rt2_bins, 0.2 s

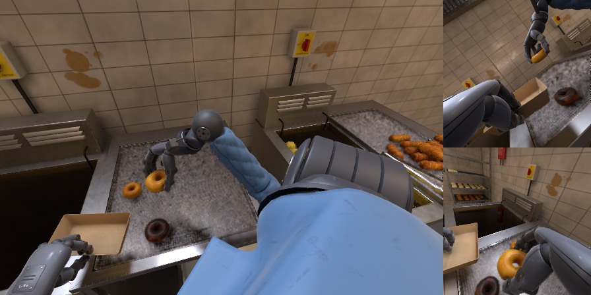R 409 -304 204, 8 42 -90, 98 -18 0, 57, tips 17 6 124, 27 80 125, 6 79 125, -13 40 65. L 445 -85 135, 28 -44 -85, -49 70 -52, 0, tips 17 -39 124, 24 -53 125, 6 -55 125, -14 -43 56. Camera 75 -75 611, 39 -67 -63, -86 -50 0

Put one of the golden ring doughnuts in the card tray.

0 135 164 129 130 128 138 144 128 128 128 128 128 128 128 128 128 128 128 128 128 128 128 128 128 128 255 128 128 128 128 128 128 128 128 128 128 128 128
